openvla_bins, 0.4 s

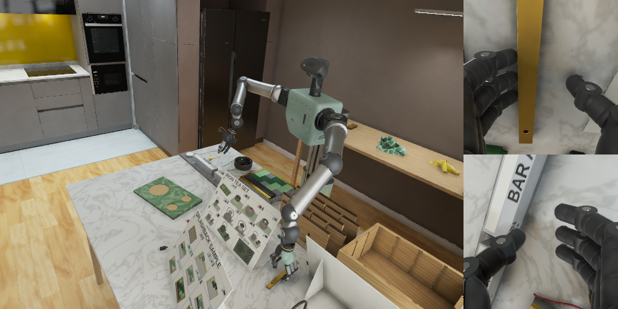R -73 -26 2011, -47 80 37, 39 -18 90, 29, tips 0 -24 145, 23 22 146, 0 22 146, -23 22 146. L 221 518 1315, -8 86 50, -69 -41 60, 47, tips 0 34 145, 23 -30 147, 0 -30 147, -23 -30 147. Base. Camera 1080, 7 -88 -47

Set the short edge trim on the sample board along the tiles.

128 128 128 128 128 128 58 128 128 128 128 128 128 128 128 128 128 128 128 128 128 128 128 128 128 65 128 124 128 128 132 128 128 132 128 128 134 128 128 128 128
